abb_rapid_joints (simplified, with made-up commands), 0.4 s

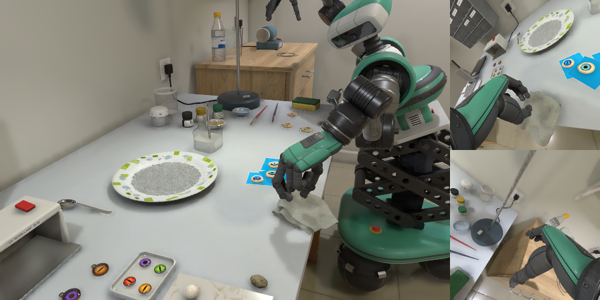R joints 159 11 -68 76 -93 112 -115, 522 28 323, 0 0 -100, 100 0 0, 96, tips 15 -12 123, 21 106 124, 4 106 125, -13 107 122, -28 104 102. L joints 37 74 76 52 38 -99 -44, 301 828 49, 1 1 -100, -90 -44 -2, 15, tips 16 -34 122, 23 -64 124, 6 -65 124, -10 -40 65, -21 -40 58. Torso joints 15. Camera 210 1420 414, 35 -84 -42, -93 -37 -3
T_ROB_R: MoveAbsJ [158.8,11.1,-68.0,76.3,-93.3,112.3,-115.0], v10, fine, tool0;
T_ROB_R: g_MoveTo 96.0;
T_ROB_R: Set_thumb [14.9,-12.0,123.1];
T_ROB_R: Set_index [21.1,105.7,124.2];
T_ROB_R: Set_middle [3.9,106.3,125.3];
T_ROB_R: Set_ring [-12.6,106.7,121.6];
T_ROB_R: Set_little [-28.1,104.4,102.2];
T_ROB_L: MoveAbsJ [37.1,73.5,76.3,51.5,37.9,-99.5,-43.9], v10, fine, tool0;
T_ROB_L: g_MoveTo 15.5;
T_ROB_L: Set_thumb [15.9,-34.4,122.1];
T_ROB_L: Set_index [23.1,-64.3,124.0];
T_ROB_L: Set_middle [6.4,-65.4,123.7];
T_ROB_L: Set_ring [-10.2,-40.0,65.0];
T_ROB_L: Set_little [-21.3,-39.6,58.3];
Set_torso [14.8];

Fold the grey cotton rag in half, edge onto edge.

T_ROB_L: MoveAbsJ [36.3,69.2,77.5,55.2,36.2,-99.6,-44.3], v80, fine, tool0;
T_ROB_L: g_MoveTo 29.9;
T_ROB_L: Set_thumb [14.5,-24.5,124.0];
T_ROB_L: Set_index [23.4,-69.5,125.5];
T_ROB_L: Set_middle [6.3,-69.1,125.0];
T_ROB_L: Set_ring [-9.3,-40.0,65.9];
T_ROB_L: Set_little [-21.1,-38.5,59.4];
